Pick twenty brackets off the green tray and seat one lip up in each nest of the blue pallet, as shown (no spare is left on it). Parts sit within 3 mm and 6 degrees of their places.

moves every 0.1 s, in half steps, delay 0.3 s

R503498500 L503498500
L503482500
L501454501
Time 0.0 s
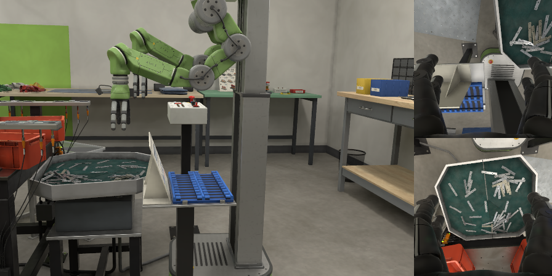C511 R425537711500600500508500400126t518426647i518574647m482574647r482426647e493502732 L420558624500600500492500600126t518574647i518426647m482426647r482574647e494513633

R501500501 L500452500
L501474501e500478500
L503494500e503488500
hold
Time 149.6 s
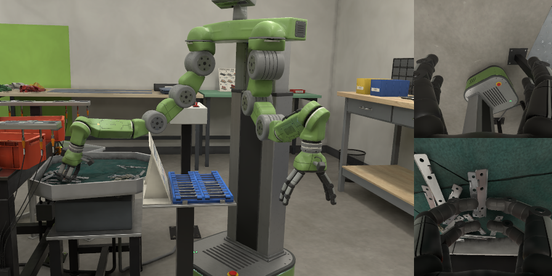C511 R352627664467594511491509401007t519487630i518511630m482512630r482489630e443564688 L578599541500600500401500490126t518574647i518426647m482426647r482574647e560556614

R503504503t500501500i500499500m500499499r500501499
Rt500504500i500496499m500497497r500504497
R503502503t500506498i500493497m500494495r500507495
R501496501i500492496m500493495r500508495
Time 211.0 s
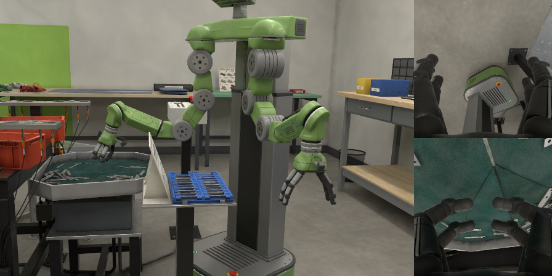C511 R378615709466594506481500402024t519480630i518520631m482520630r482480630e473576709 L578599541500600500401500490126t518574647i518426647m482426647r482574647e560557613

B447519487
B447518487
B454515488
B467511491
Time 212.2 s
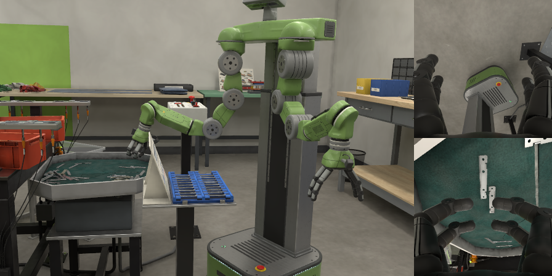C511 R413615731467594509475500403024t519480630i518520631m482520630r482480630e509576725 L602599551500600500400500496126t518574647i518426647m482426647r482574647e589557625

hold
R500526500e503516500
R501550499500502500500
R501540499
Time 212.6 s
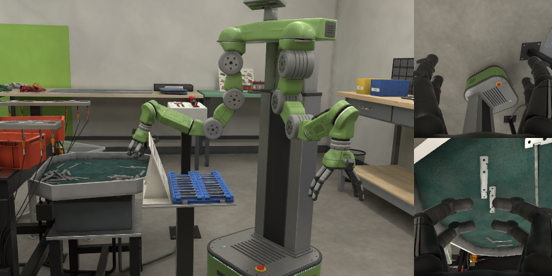C511 R414615731467594508475500403024t519480630i518520631m482520630r482480630e509576725 L603599552500600500400500496126t518574647i518426647m482426647r482574647e589557625

hold
hold
hold
hold
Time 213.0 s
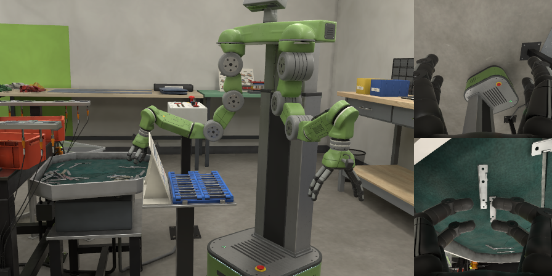C511 R414622730467594509474500403024t519480630i518520631m482520630r482480630e510579725 L603599552500600500400500496126t518574647i518426647m482426647r482574647e589558624

R500516500t500503500i500497500m500498500r500502500
R500530500t500505500i500495500m500495500r500504500
R501530501i500495500
R501518501t500503500i500495500m500495500r500504500
Rt500502500i500495500m500495500r500504500
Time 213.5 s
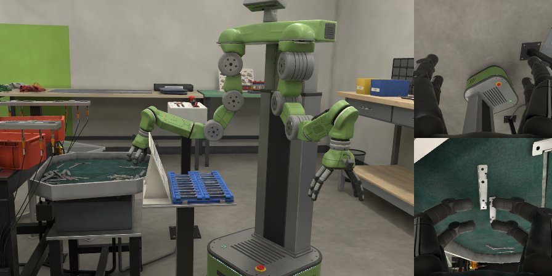C511 R414624730467594509474500403021t519482630i518519631m482519630r482481630e510579725 L603599552500600500400500496126t518574647i518426647m482426647r482574647e589558624

Rt500502500i500495500m500495500r500504500
Rt500503500i500496500m500495500r500504500
Ri500496500m500495500r500504500
Rt500503501i500496501m500495501r500504501
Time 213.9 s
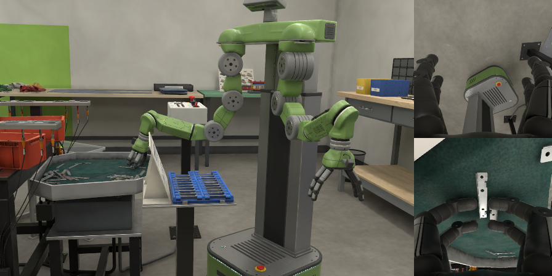C511 R413627730467594509474500403012t519486630i518514630m482514630r482485630e510579725 L603599552500600500400500496126t518574647i518426647m482426647r482574647e589558624

Rt500498501i500501501m500495501r500504501
Rm500496500r500505500
Rt499500500i500499500m500499500r500503500
R501498501t500503499i500496498m500497497r500503497
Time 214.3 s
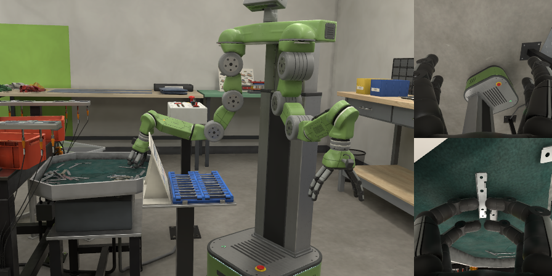C511 R413627730467594509474500403007t519488630i518511631m482507631r482490631e510579725 L603599552500600500400500496126t518574647i518426647m482426647r482574647e589558624

R503490503t500505498i500493497m500494495r500506495
R501474501t500506497i500491495m500491494r500507494
R501462501t500504498i500493497m500495497r500504498
R500470500t500502499i500496498m500497499r500502499
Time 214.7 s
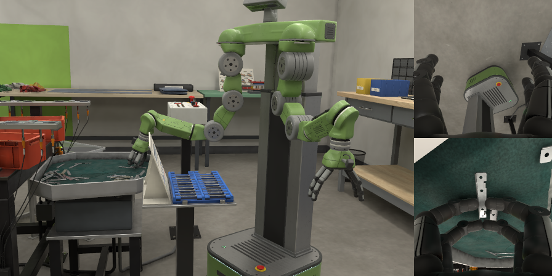C511 R413627730467594509474500403006t518488630i518510630m482506631r482493630e510579725 L603599552500600500400500496126t518574647i518426647m482426647r482574647e589558624

hold
hold
hold
R505482483500498500500
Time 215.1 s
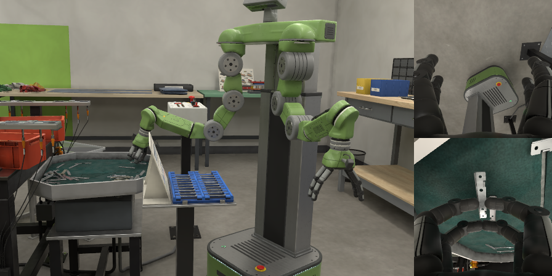C511 R414621730467594509474500403006t518488631i518510631m482505630r482493630e510579725 L603599552500600500400500496126t518574647i518426647m482426647r482574647e589558624

R511466459
R520462423500494500500
R529470393500492500500t500503498i500495497m500496498r500503498
R532478374500490500500t500504498i500494497m500495497r500504498
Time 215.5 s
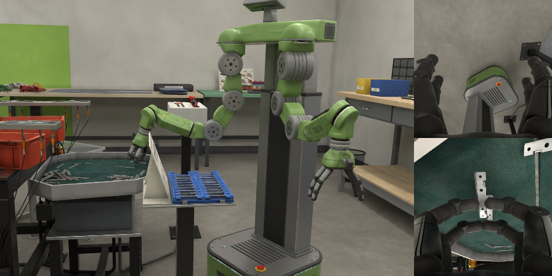C511 R414619728467594509475500403006t518488631i518510631m482505630r482492630e509578724 L603599552500600500400500496126t518574647i518426647m482426647r482574647e589558624

R538486368499488499500i500493496r500505497
R543494368499486499500t500505497i500492496m500494496r500506497
R550498372499486499500i500491495m500493496r500507496
R561500376497484497500t500506497
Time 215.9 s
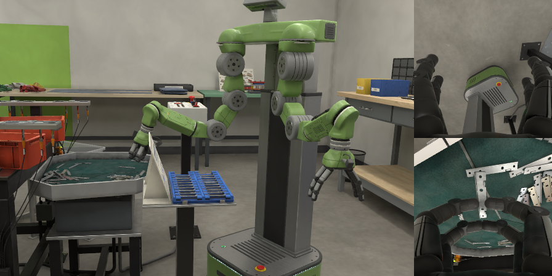C511 R421613701466594507482501402006t518488631i518510631m482505630r482492630e512578720 L603599552500600500400500496126t518574647i518426647m482426647r482574647e589558624

R572498381497484497500
R587494392499484499500
R597486404499484499500
R603474416497486497500
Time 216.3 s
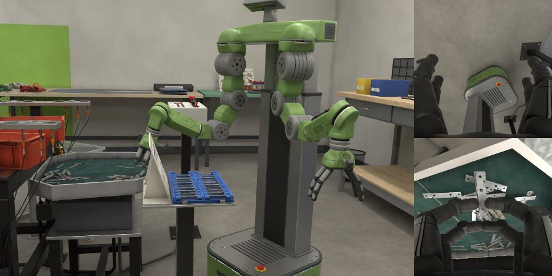C511 R431613678466594504491501400006t518488631i518510631m482504630r482493629e513578716 L603599552500600500400500496126t518574647i518426647m482426647r482574647e589558624

R609464424497486497500
R609456427500486497500
R611454428500488497500
R610456425500488497500
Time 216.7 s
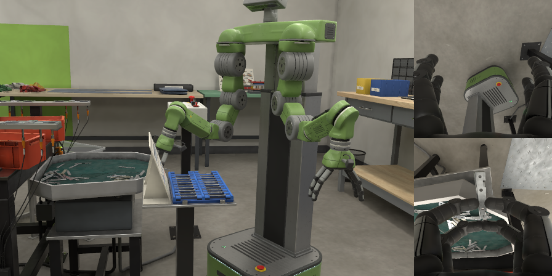C511 R451609658466594500501500400006t518488631i518510631m482504630r482493629e517577713 L603600552500600500400500496126t518574647i518426647m482426647r482574647e589558624

R610464425500490497500
R610478425
R605496431499496499500
R583514446
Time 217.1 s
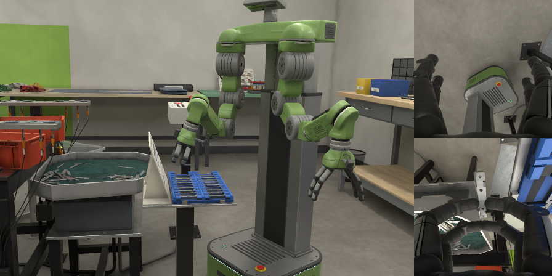C511 R474599642467594497510501401006t518488631i518510631m482504630r482493629e520574709 L603600552500600500400500496126t518574647i518426647m482426647r482574647e589558624

R555528464
R528530482
R511524494
R503512500t500505497i500493496m500494497r500506497
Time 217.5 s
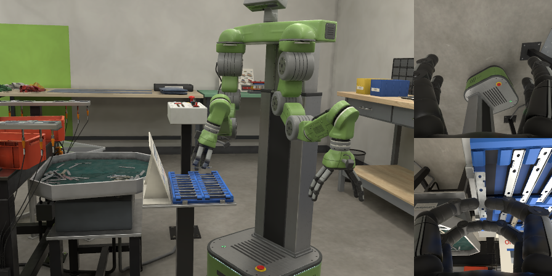C511 R493600628467594497512501401006t518488631i518510631m482504630r482493629e524572701 L603600551500600500400500496126t518574647i518426647m482426647r482574647e589558624

R501502501499500499500t500503497i500495497m500497498r500503498
Rt500503498i500496498m500498499r500502499
hold
R500500503
